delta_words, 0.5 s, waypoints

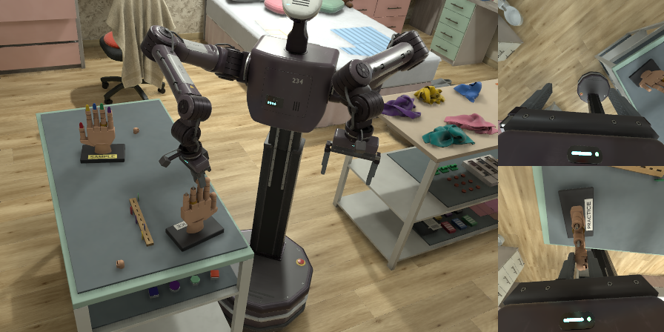R -66 910 1149, 21 96 17, -62 0 79, 23. L 333 713 978, 0 100 0, -97 0 26, 110. Base. Camera 1978, 6 59 81, 99 -10 0

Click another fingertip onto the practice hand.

R down 1 near 1 tipaway 0 open 13 L up 1 B500500500
